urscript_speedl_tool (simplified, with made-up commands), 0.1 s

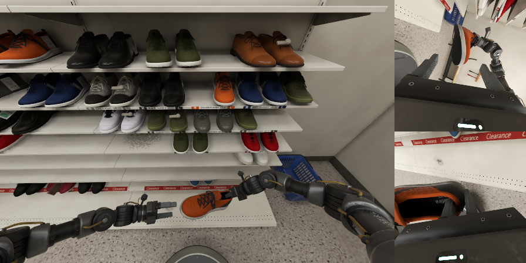R 189 808 327, -46 88 11, 86 41 31, 19. L -124 717 222, 93 31 19, 29 -95 12, 96. Base. Head 0 42. Camera 1368, 0 67 74, 100 0 0

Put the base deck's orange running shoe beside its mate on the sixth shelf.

right: speedl(in_tool([0.021, -0.037, -0.078, 0.00, 0.00, 0.00]), a=5)
right: rq_move(255)
left: speedl(in_tool([-0.006, 0.082, -0.027, 0.00, 0.00, 0.00]), a=5)
left: rq_move(32)
set_base([0.000, 0.000, 0.00])
set_head([0.00, 0.00])
